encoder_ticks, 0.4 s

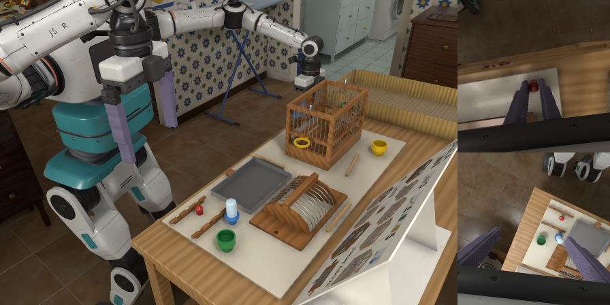R joints 121 51 -93 99 114 -108 52, 420 -260 319, 0 0 -100, 0 100 0, 128. L joints 93 52 -114 59 103 -72 -12, 542 470 25, 0 -1 -100, 29 96 -1, 20. Torso joints 345. Base. Camera 825 -725 670, -38 74 -55, 90 43 -5
3429,2630,995,3179,3342,819,2635,128,3101,2641,754,2718,3224,1224,1907,20,345,0,0,2048

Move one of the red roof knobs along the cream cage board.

3429,2630,995,3179,3342,819,2635,128,3101,2641,754,2719,3224,1225,1907,30,345,0,0,2048
